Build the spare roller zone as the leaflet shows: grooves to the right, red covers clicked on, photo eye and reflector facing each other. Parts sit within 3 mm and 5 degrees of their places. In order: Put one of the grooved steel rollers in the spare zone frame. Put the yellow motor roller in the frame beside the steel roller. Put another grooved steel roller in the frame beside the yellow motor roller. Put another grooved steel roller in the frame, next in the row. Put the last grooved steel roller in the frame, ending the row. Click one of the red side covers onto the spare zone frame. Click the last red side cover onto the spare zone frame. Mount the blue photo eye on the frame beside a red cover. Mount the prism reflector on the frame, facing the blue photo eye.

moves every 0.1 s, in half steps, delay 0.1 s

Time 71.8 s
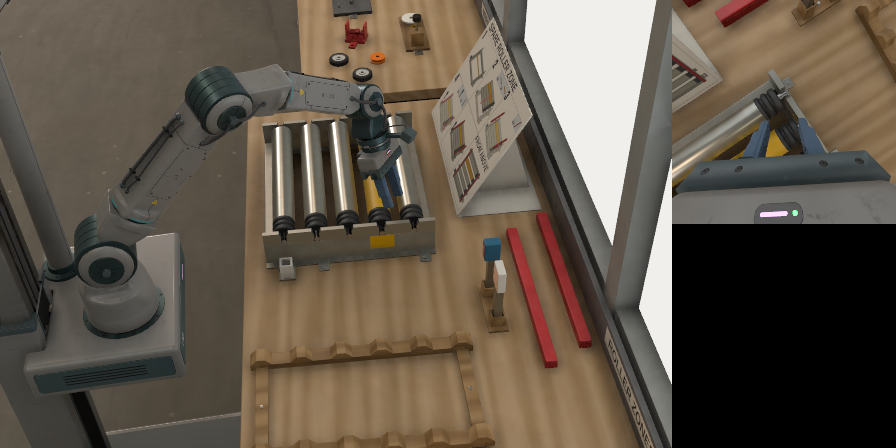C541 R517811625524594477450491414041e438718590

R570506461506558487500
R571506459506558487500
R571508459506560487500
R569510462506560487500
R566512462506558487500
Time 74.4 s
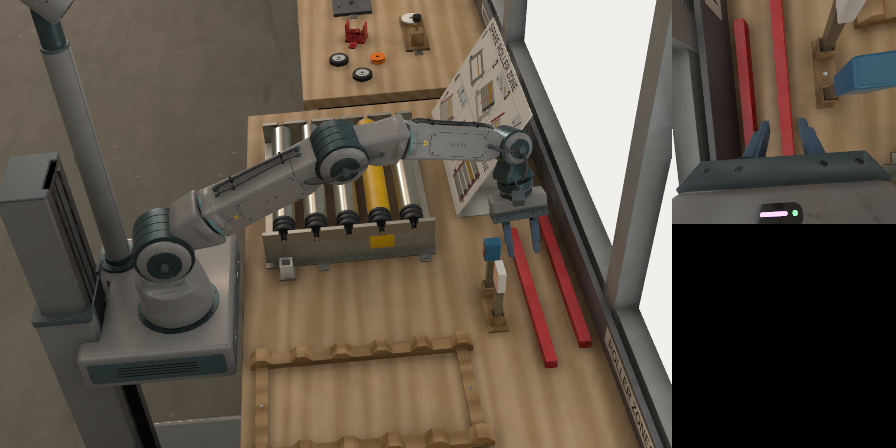C541 R579823593513593467401512496041e488749590

hold
R499500499
R501510496
R502522491
R503536484
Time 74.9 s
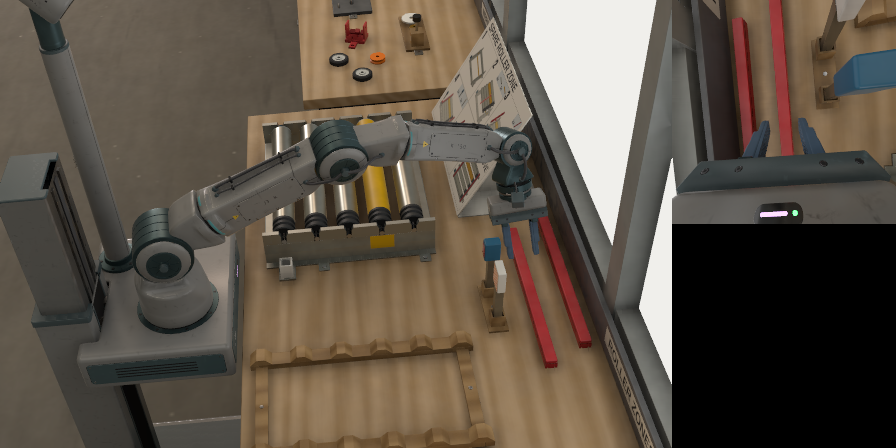C541 R579824592513593467401512496041e488750590

R503544481
R505544483
R505538486
R504532487
R504524490
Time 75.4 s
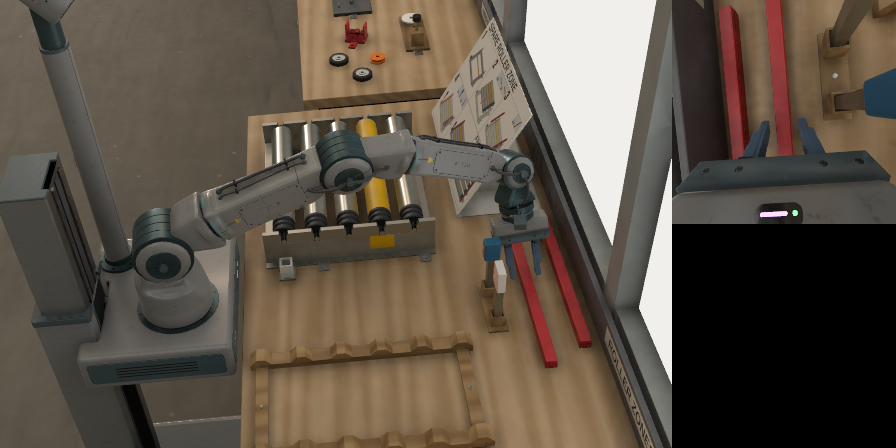C541 R580835588513593467401512496041e490754588

R502514494
hold
hold
R499498501500500500460
hold
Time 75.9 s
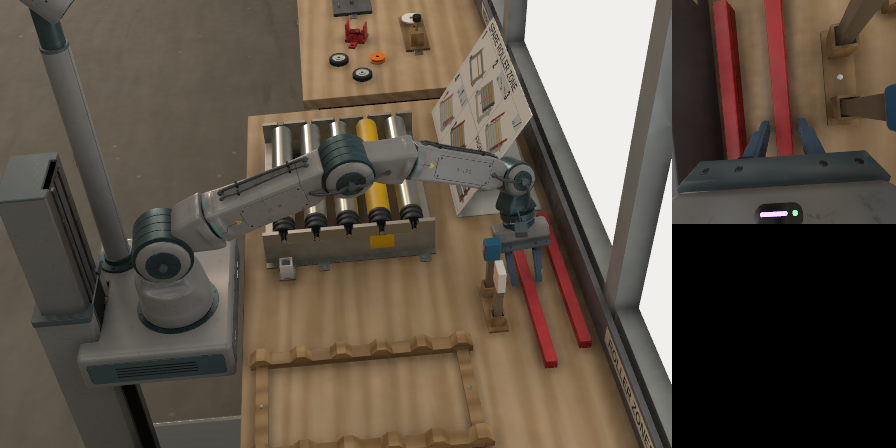C541 R581838587513593467401512496041e491756588

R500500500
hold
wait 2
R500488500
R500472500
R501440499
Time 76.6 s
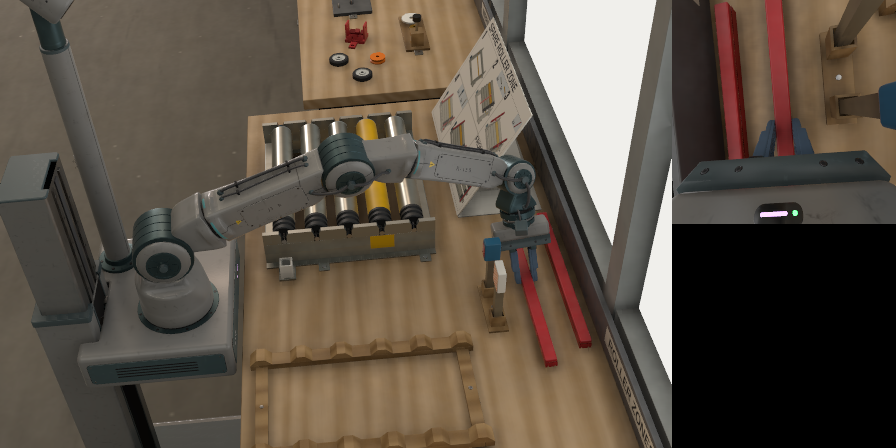C541 R580837587513593467401512496023e491756588

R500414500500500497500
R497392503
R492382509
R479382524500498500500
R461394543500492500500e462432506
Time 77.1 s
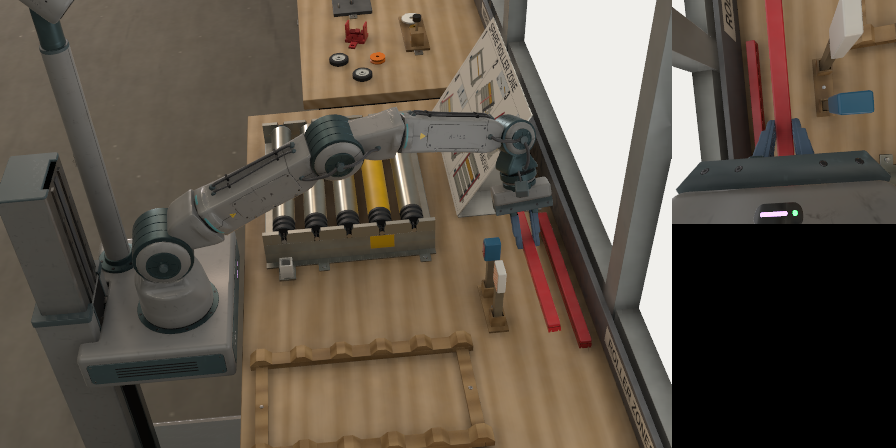C541 R579810589514593467401514495023e486745588

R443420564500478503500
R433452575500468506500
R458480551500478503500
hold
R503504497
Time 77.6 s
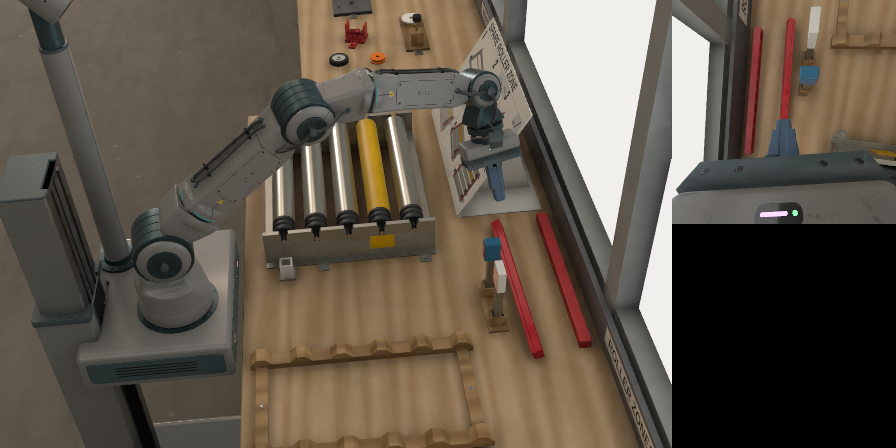C541 R567794603519594470403512478000e474727590

R501502499
hold
hold
R502508494501500501540
R508518488506502502500
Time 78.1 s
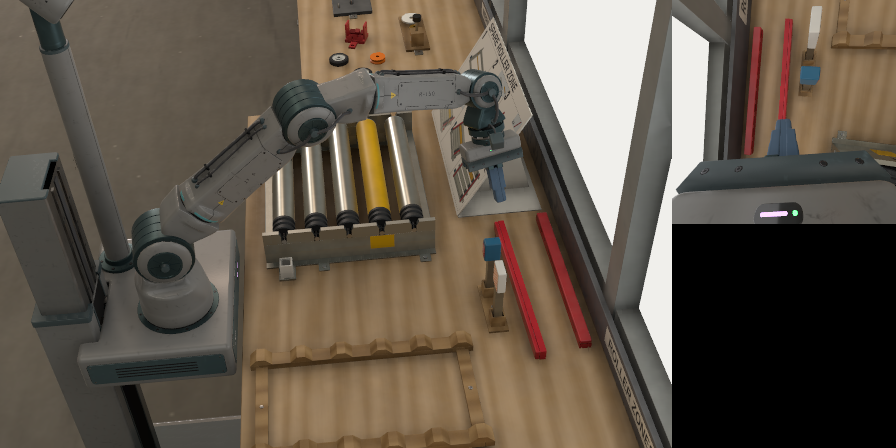C541 R567795603518594470403512478000e474727590

R514534481517508507500
R520548472526512513500
R526566464534514516500
R529576464535514518500
R522574472526512515500
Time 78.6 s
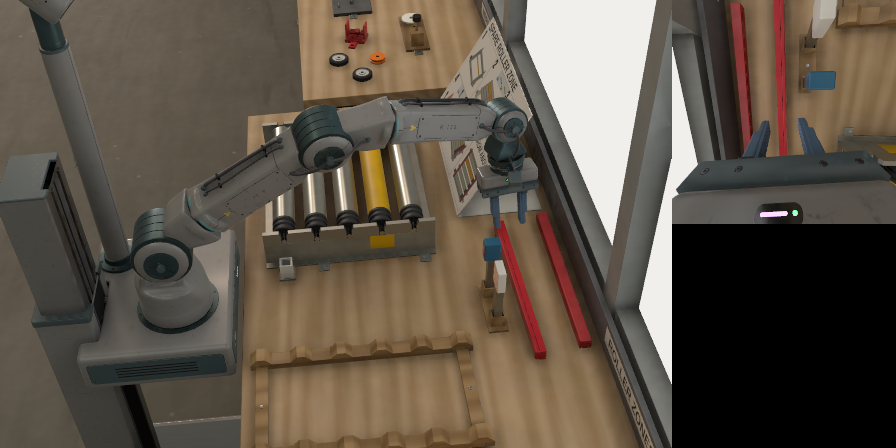C541 R572808596506599490401505489040e482736582

R512564484516506509500
R505544494
R503526497
R500512500
R499504499
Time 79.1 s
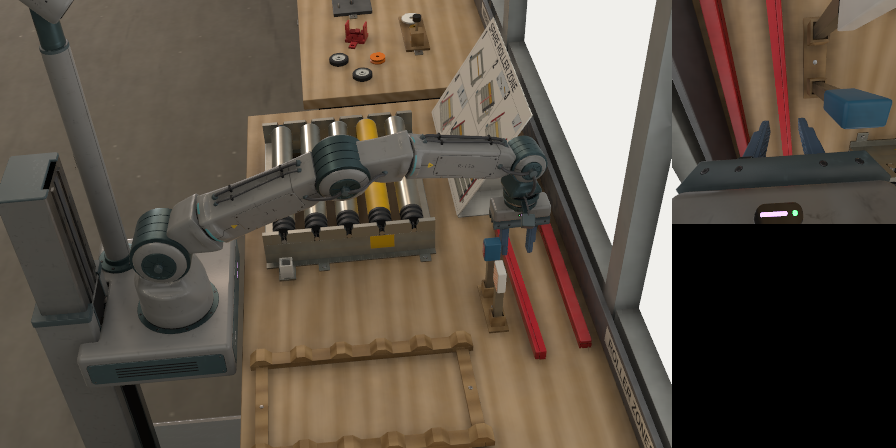C541 R575821592500600500400500493040e489748576

hold
R500500500
hold
R500500500
R500502500
R500512500500502500500
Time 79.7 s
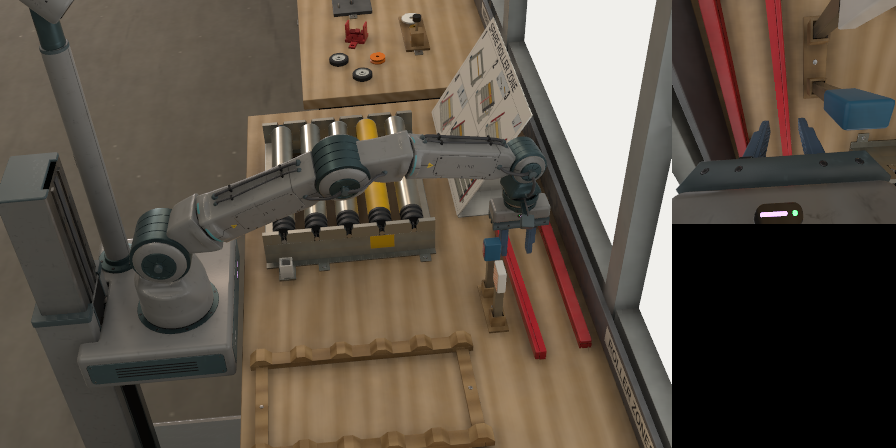C541 R575821593501600500400501493040e489748576

R500524500
R501538501
R501550501
R501552501
R500544500
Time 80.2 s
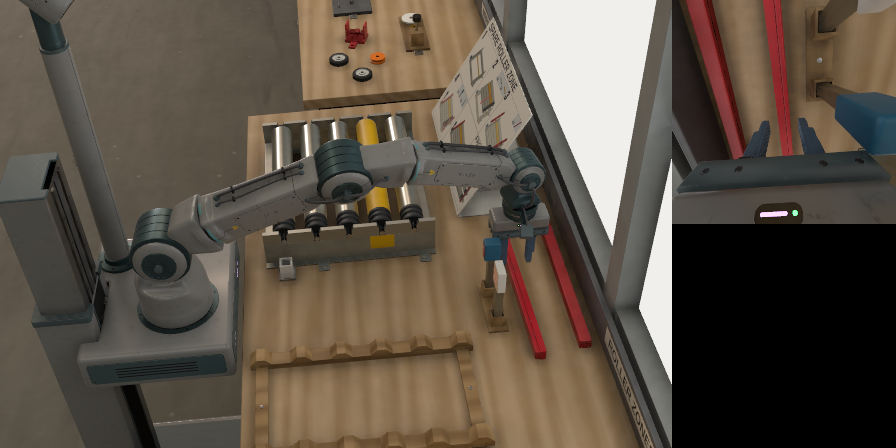C541 R575828593501600500400501494040e490751577

R500534500
R499526499
R500514500
hold
hold
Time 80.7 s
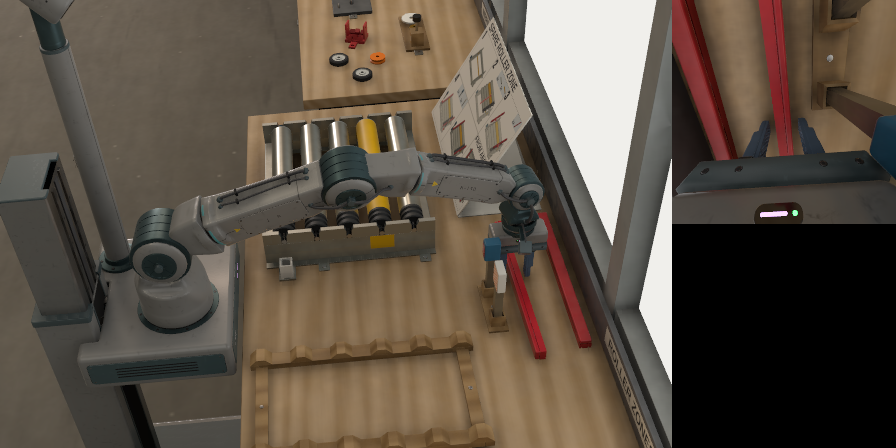C541 R575838593500600500400500494040e492755577

R500500500501500501460
hold
hold
hold
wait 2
R500486500
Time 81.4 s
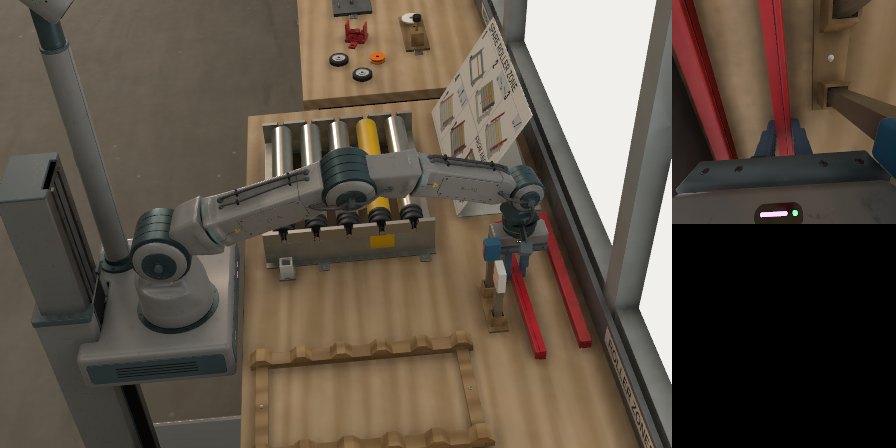C541 R575838593500600501400500494020e492756577

R500468500500500497500
R500438500
R500410500500502497500e485462492
R500390500501500496500
R500378494500500494500
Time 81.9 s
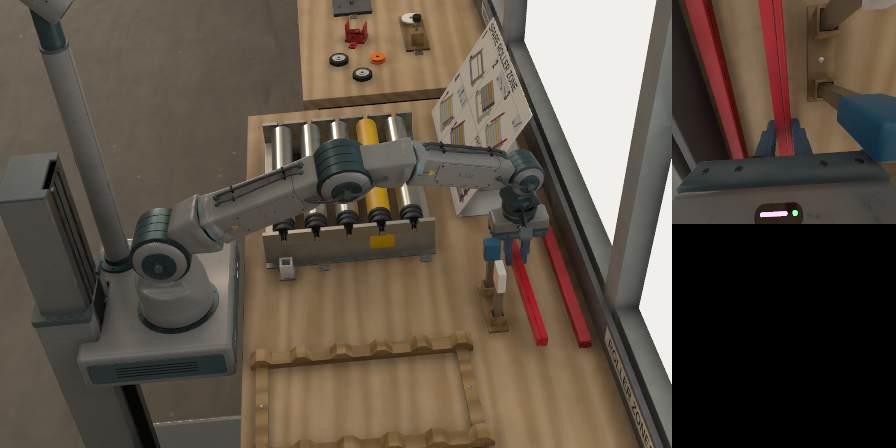C541 R575826593502600501400502495020e489749576

R494376486500500494500
R489386477500496494500
R485414465495482490500
R484444461489466488500
R483466458485454487500
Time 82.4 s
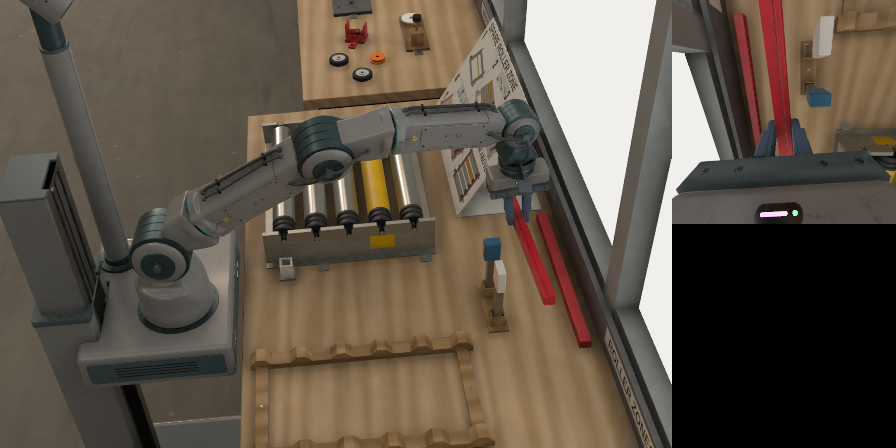C541 R573796588509600500401509488020e481734573

R483476458482446484500
R482484454481442483500
R479488452481442483500
R479494449481442486500e447454458
R476498446481442486500e446460455
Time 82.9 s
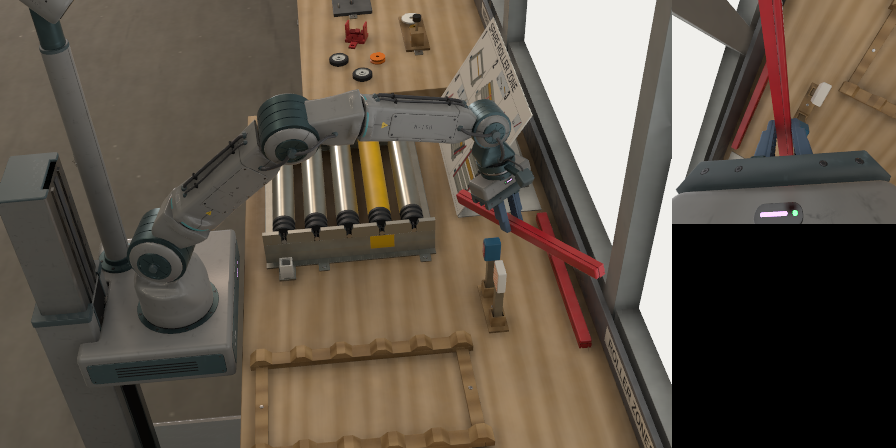C541 R568789576526596492422516440020e467718566

R475504443482442484500
R474506445481442483500
R474510445481442483500
R474512445482442484500
R474514445482442484500
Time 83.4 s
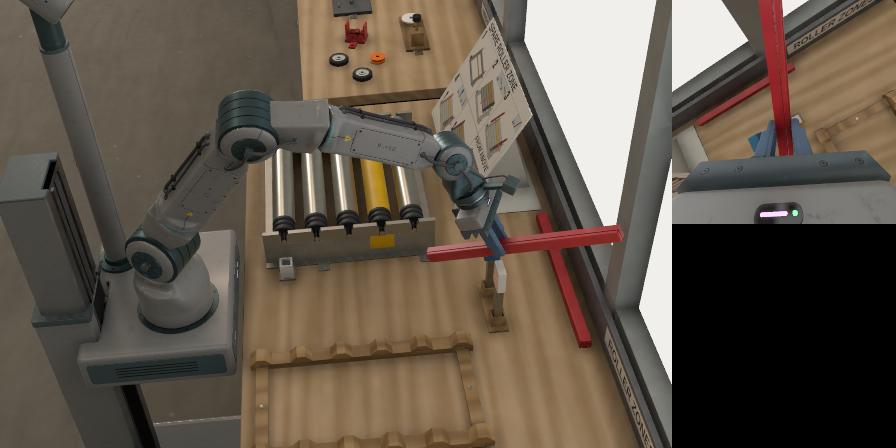C541 R562790563543590493463511408020e453708554

R473518446479444484500
R473520443469448483500
R473522441459454483500
R474524442457458483500
R475526441455460481500
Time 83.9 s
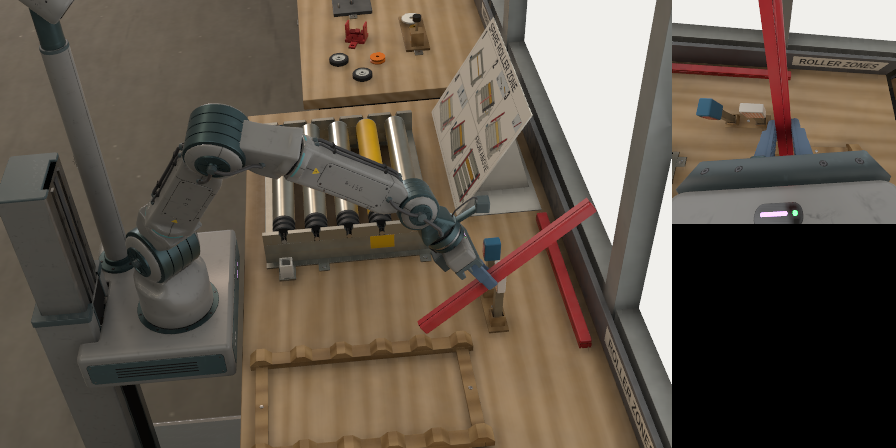C541 R554796545560580498518484403020e442706543

R475528441455462481500
R474530445457462483500
R476530446458460484500e521498543
R474530442457460483500e527508521
R472532438455460481500
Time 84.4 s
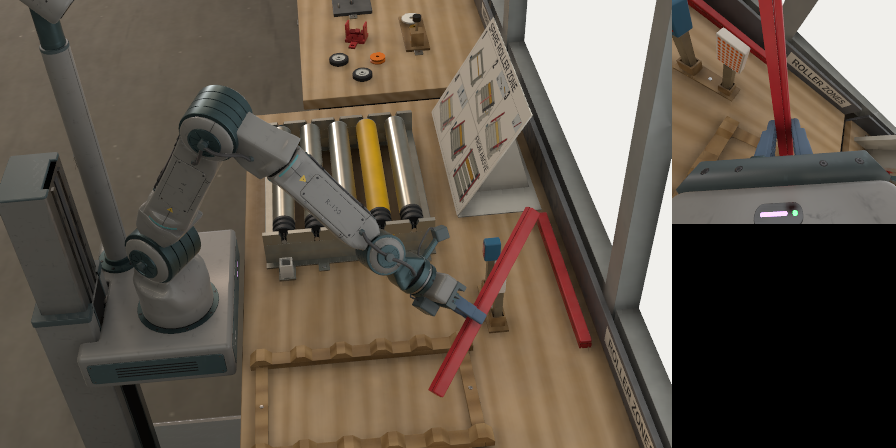C541 R548803532573568493543446428020e443703552

R474534442454460480500
R474534445455460481500
R474536448457460483500
R476544455462466482500
R482550466469472486500
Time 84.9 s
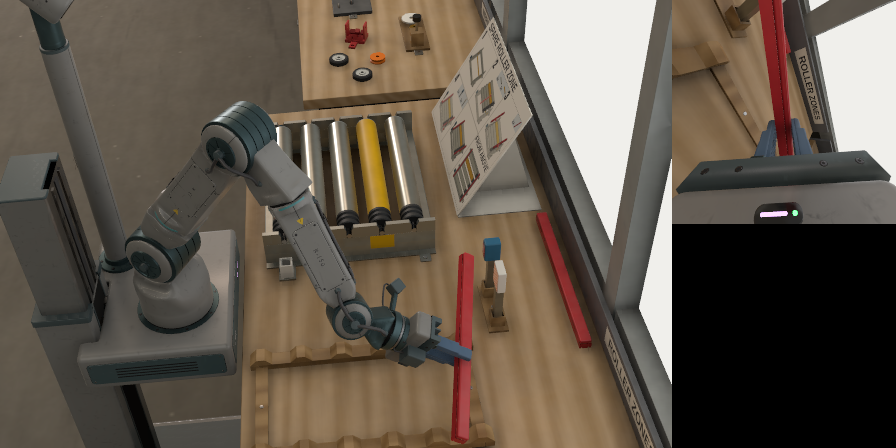C541 R540813516585553498551417477020e452710547

R492544479483484493500
R497532492
R497518497
R499508499
R500502500
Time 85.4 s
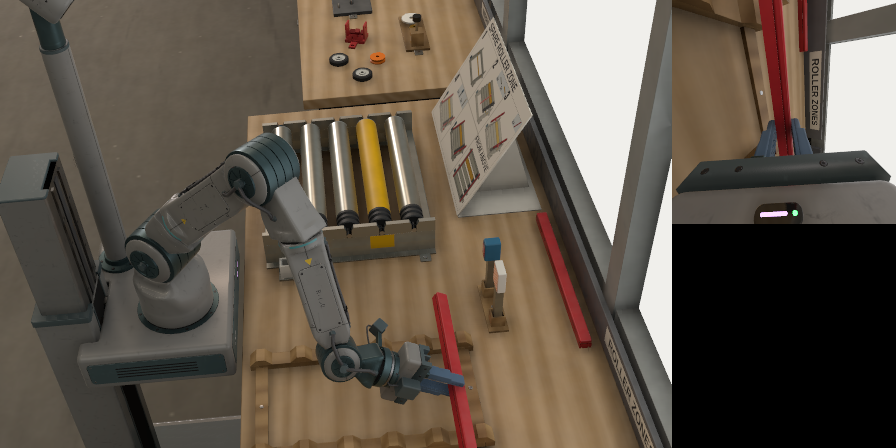C541 R537824510589546503546411502020e459719539

hold
hold
R499512504500498500500
R502524507501498501500
R502532507501498501500
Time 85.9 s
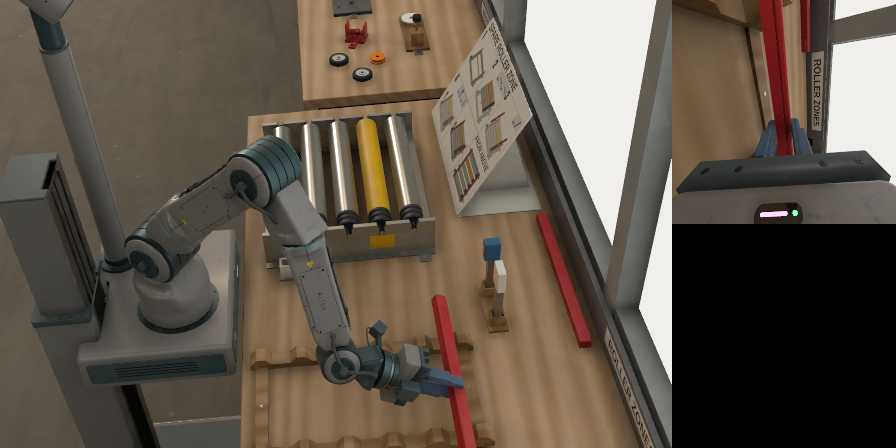C541 R537825510589546504546411502020e460720539

R500532506
R500526503
R499520501500500500510
R500512500500500500509
R499504499
